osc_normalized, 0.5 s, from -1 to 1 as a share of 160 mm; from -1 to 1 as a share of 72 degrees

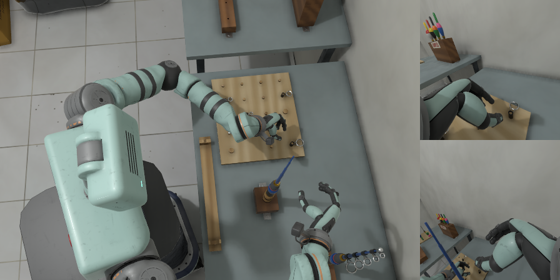R 516 -173 410, 4 86 -50, 100 -5 -1, 38, tips 13 14 104, 18 64 105, 4 65 105. L 609 71 105, 37 -42 -83, -76 -65 -1, 13, tips 13 -21 104, 13 -57 106, 5 -36 63. Base. Camera 225 -274 1305, 12 32 -94, 93 -37 0

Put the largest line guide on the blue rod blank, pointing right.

[0.001, -0.003, -0.001, 0.000, 0.000, 0.000, 0.05, 0.000, 0.000, 0.000, 0.000, 0.000, 0.000, 0.000, 0.000, 0.000, 0.116, -0.042, -0.247, -0.013, -0.005, 0.116, 0.68, 0.000, 0.000, 0.000, 0.000, 0.000, 0.000, 0.000, 0.000, 0.000, 0.000, 0.000, 0.000]
